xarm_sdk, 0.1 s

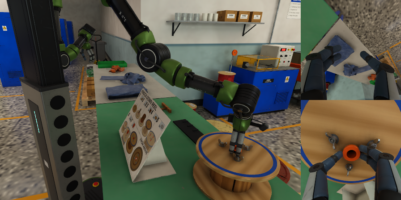R 271 -754 958, 0 0 -100, -98 -18 0, 38, tips 0 -28 145, 12 27 146, -12 28 147. L 365 421 1156, 21 15 -97, -20 97 11, 46, tips 0 32 146, 12 -31 146, -12 -31 146. Base. Camera -415 -905 1385, 70 61 -36, 66 -75 1
right.set_servo_cartesian([270.8, -754.0, 957.9, -179.9, -0.3, -79.9])
right.set_gripper_position(257)
right.move_thumb(0.0, -27.6, 145.4)
right.move_index(11.5, 27.3, 146.5)
right.move_middle(-11.5, 28.0, 146.6)
left.set_servo_cartesian([365.1, 421.3, 1156.5, 173.5, 13.3, -169.9])
left.set_gripper_position(308)
left.move_thumb(0.0, 31.9, 145.8)
left.move_index(11.5, -30.9, 146.1)
left.move_middle(-11.5, -30.9, 146.1)
base.move(0.0, 0.0, 0.0)

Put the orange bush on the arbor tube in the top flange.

right.set_servo_cartesian([270.9, -754.1, 958.0, -179.9, -0.3, -79.9])
right.set_gripper_position(284)
right.move_thumb(0.0, -28.9, 145.1)
right.move_index(11.5, 30.3, 146.5)
right.move_middle(-11.5, 31.0, 146.7)
left.set_servo_cartesian([365.3, 421.3, 1156.4, 173.5, 13.4, -169.9])
left.set_gripper_position(309)
left.move_index(11.5, -31.0, 146.1)
left.move_middle(-11.5, -31.0, 146.1)
base.move(0.0, 0.1, 0.0)
